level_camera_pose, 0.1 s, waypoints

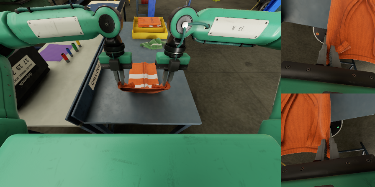R 111 313 267, -2 97 -25, 100 2 -1, 8. L -87 312 270, 1 97 -25, 100 -1 0, 8. Base. Head 0 56. Camera 1396, 0 83 56, 100 0 0
R528578317498597475600502499008 L478578318501597475600499500008 B500500500 E500500

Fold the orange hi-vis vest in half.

R528568315499593464600501499005 L478568316500593464600500500005 E502500
